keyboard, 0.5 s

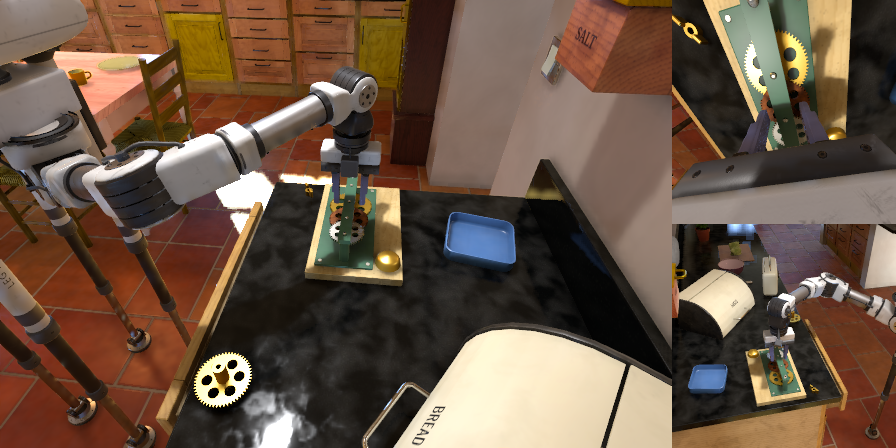R 28 453 614, 0 100 0, 99 0 -11, 42. Base. Camera 546, 0 65 76, 100 0 0

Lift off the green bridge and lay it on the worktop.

> f1 x42
